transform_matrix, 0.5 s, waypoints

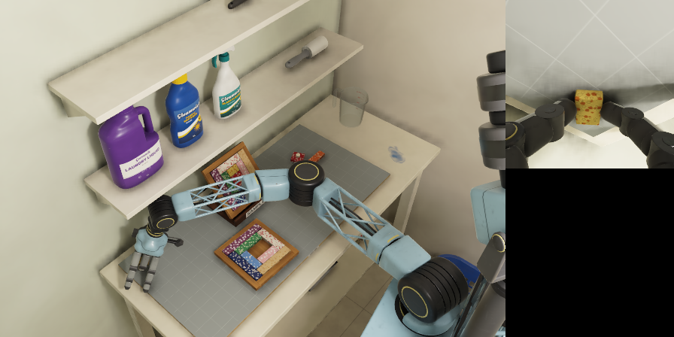R 936 243 36, 33 19 -93, -52 86 -1, 25, tips 0 -26 176, 30 109 169, 0 22 178, -30 116 164. Base. Camera 25 853 1494, 41 -57 -71, -83 -56 -3
matrix: -0.789 -0.518 0.330 0.936 -0.483 0.855 0.187 0.243 -0.379 -0.012 -0.925 0.036; gripper: 0.025; thumb: 0.000 -0.026 0.176; index: 0.030 0.109 0.169; middle: 0.000 0.022 0.178; ring: -0.030 0.116 0.164
base: 0.000 0.000 0.000

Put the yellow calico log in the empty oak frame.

matrix: -0.790 -0.519 0.326 0.882 -0.484 0.855 0.187 0.209 -0.376 -0.010 -0.927 0.036; gripper: 0.010; thumb: 0.000 -0.023 0.175; index: 0.030 0.113 0.167; middle: 0.000 0.016 0.176; ring: -0.030 0.104 0.171
